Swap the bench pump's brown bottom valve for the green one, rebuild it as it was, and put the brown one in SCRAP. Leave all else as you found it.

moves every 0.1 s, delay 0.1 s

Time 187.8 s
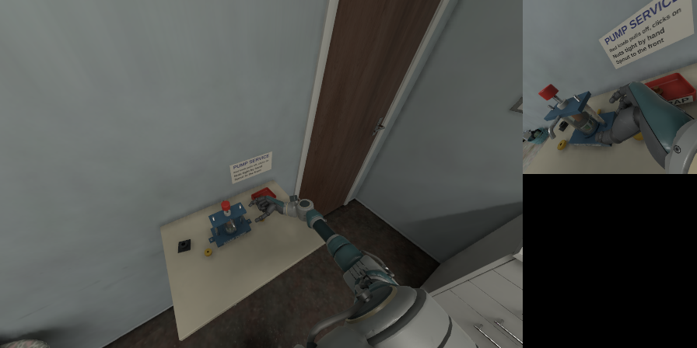C541 R491663370415538464459495591045t515503625i515584625m506544574r490540566l478539559e567628290

R505500502511493484500t500510499i500495500
R505500502511494484500t500511500
R505501502511494485500t500504500i500492499m500500499r500500499
R505502501511493485500i500499500m499500500r500501500
R504502501511493484500t500501500i500499500
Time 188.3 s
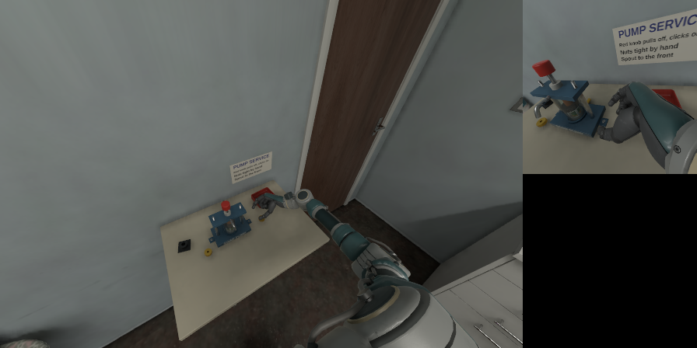C541 R495666372434566465446491584030t515514624i515575625m506544574r490540566l478539559e573622295

R504503500510494484500t501512499i501491499m500500499r500500498l501500499
R503504500510494485500t500502500i500501500m501500500r500499500l501500500
R502504500511493485500
R502505500511493485500i499507501m500500501r500500501l500500501
R501505499511494484500
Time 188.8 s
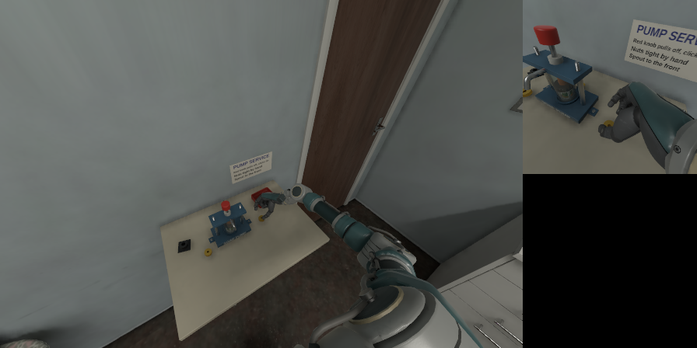C541 R498669373460587473434493575027t515517624i515575625m507543574r490540566l479539559e576616299

R500506499510494484500
R499506498510494485500
R499506498510494487500
R499507498507495490500
R499507498505497493500
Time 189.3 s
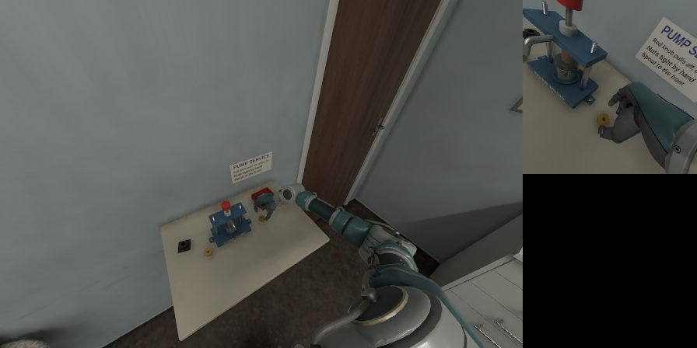C541 R500673374486598487425498566030t515516624i515578626m506543574r490540566l479539560e577612302

R499504498
hold
hold
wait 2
R500506499t500504500i500497500
R500511498t501513498i501488498m500500498r500500498l500500499
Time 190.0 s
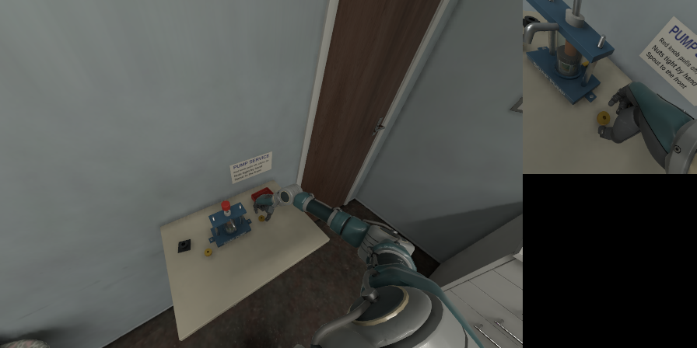C541 R500675374491599489424500565030t515516624i515578626m506543574r490540566l479539560e576612303

R500513498t500504500i500496500m500501500r499500500l501500500
R500511499t500513498i501487498m500500498r500500498l500500498
Rt499495501i499504501m500500501r500500501l500500501
hold
R499499498t500492501i499508501
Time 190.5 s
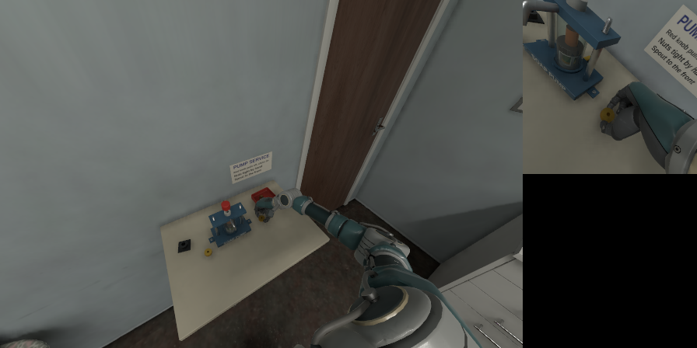C541 R500681374491599489424500565014t515526623i516567625m506544573r490540565l479539558e574614302

Rt500496500i500503500
Rt500504500i500496500
Rt500506500i500494500
hold
R500499499t500505500i500494500
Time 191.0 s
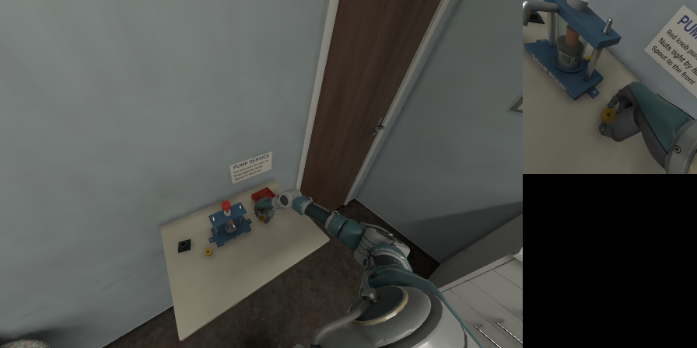C541 R500681374491599489424500565020t515522624i515571626m506543574r490540566l478539560e574615302

Rt500504500i500494500
Rt500504500i500494500
Rt500501500i500497499
Rt500505499i501494498m500500499r500500499l501500499
Rt501510497i502490497m500500497r500500497l501500497
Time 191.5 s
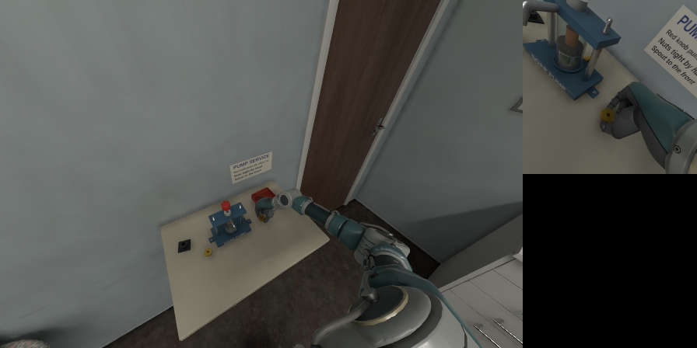C541 R500680374491599489424500565014t515526625i515566626m506543574r490540566l478539560e574614302

Rt501513497i502488497
R499498498t501512497m500500497r500500497
R499490498m500500497r500500497l501500497
R499480499t501512497m500500497
R497468499m500500497r500500497
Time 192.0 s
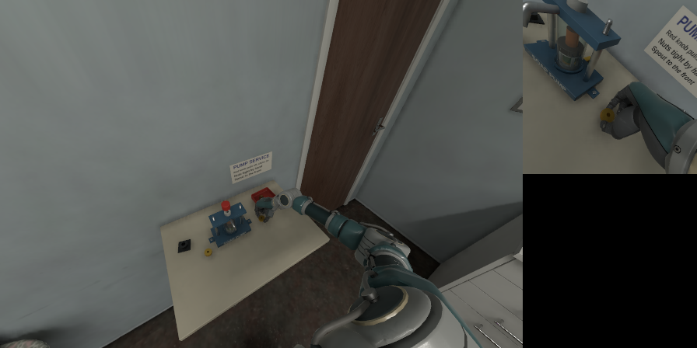C541 R500679373491599489424500565012t515527624i516565626m506544570r490540562l479539557e575614302

R494459497m500500497r500500497l500500498
R490453495e508483510
R485452493500499500500m500500497r500501497l500500498
R480453492
R475456491
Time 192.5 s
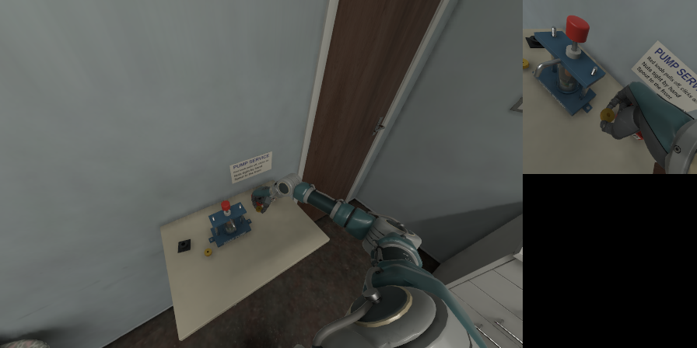C541 R496659373491599490424500565012t515527624i516565626m507544566r490540559l479539553e579607306

R471460489499500500500m500501498r499501499l500501499
R468467488
R470478489
R475490490r500502499l500501499
R485500493
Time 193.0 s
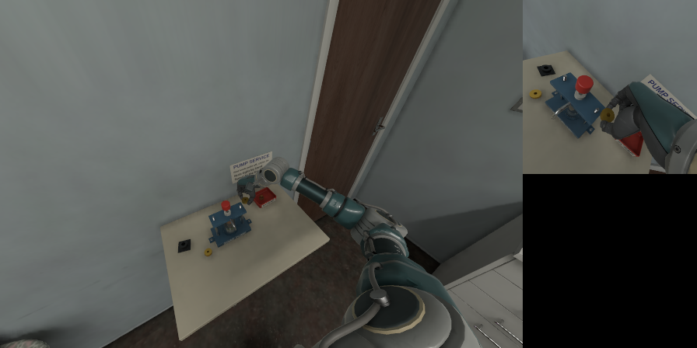C541 R482641369491599489424500565013t515527624i516565626m507545563r490541557l478540552e572605312

R493506496
R498506498
hold
hold
hold
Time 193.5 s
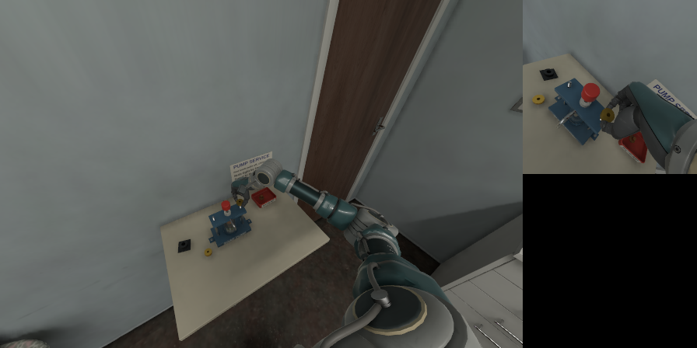C541 R478642367491599489424500565013t515527624i516565626m507545563r490543556l478541551e569607312

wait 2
R499499497502500499500
R499500497502500498500
R500503497
R500504499
R500505499
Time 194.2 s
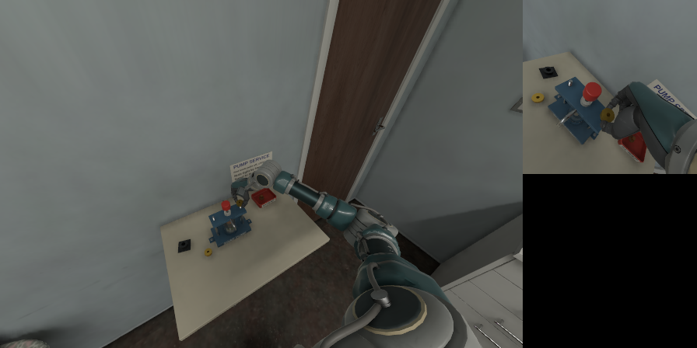C541 R478643367493599491424500565013t515527624i516565626m507545563r490543556l478541551e569607312

R499505499
R499506498
R500505498
R500504498
R500503498
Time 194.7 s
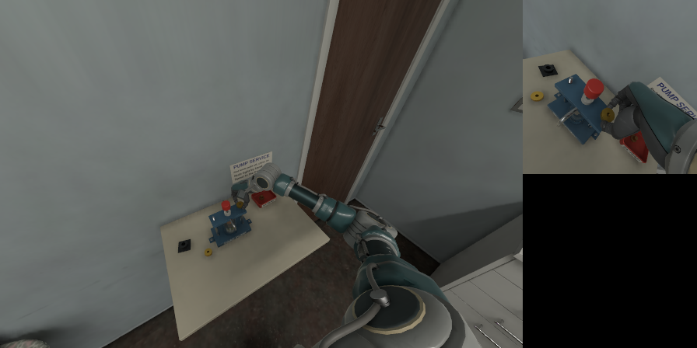C541 R478646367492599491424500565012t515527624i516565626m507545563r490543556l478541551e569608312

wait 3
Rt501505499i500494499
Rt500499500i500499500
R500498498i500501500
Rt500498500i500501500
R503499499501498502500t500498500i500501500
R506500499502497504500t500497500i500502500
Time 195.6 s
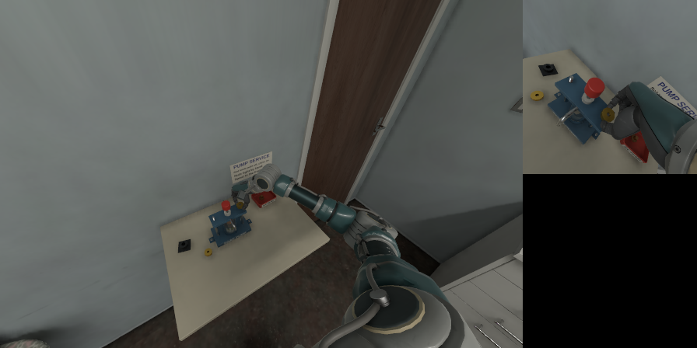C541 R478647367493599491424500565015t515527624i515568626m507545563r490543556l478541551e569609311

R511501500503495507500t500492500i500509499m500499504r500500503l500500502
R515502500503494510500t500491500i500510498m500498507r500499504l500499503
R517502501503494510500i500509498m500498508r500498507l501498506
R515502501503494510500m500500506
R510502501503495508500i501500500m500501504r500500503l500500503
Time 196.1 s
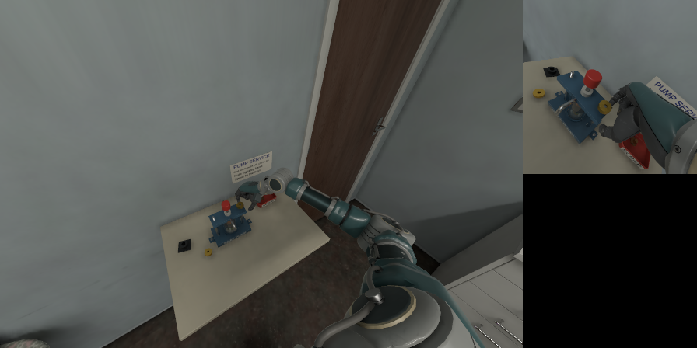C541 R484648367479597494419486556029t515517624i515580625m507543570r490541561l478539555e579607306

R507501500502497505500i500497501m500501503r500500502l500500503
Ri500496501r500500502l500500502
R500499499
Rr500500502l501500501
Rr500499501
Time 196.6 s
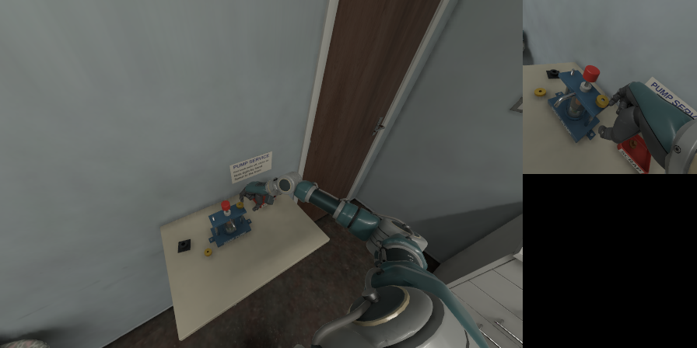C541 R486648368472596495418479553030t515516624i515578625m507544574r490541565l478539559e581607304

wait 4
R499500498
R499500497
hold
hold
hold
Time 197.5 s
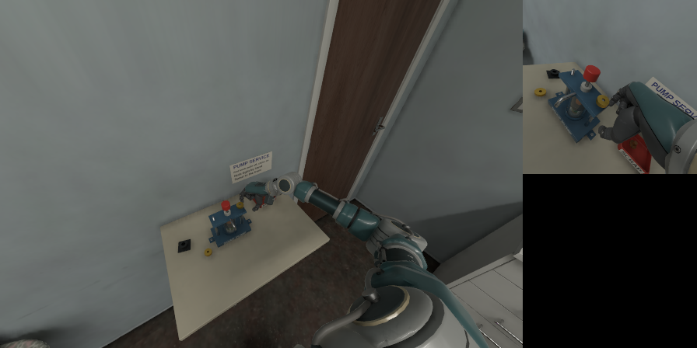C541 R486648368473596495418479553029t515516624i515577625m507544574r490540566l479539559e580607304

R508499493
R514499487
R506499480
R490500477
R477500482
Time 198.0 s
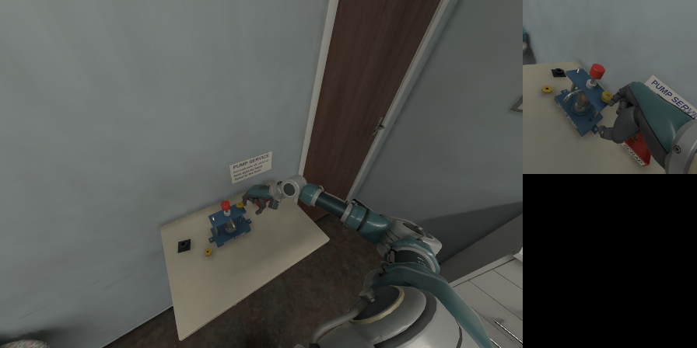C541 R489648363473596495418479553029t515516624i515576625m507544574r490540566l479539559e585605302

R471500489
R478500502500499500500i500508501
R491500515i499511501
R508500523i499510500
R521500522
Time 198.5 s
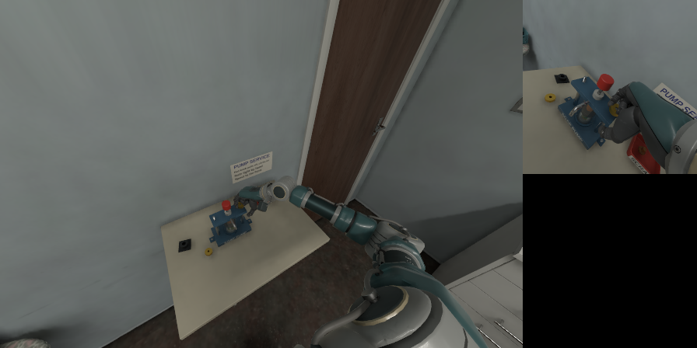C541 R481648363473596494417479552029t515516624i516578626m507544574r490540566l479539559e580609304

R527499511i498501500
R524499494i499495500
R507499481i499495500
R489500476i500495500
R476500482
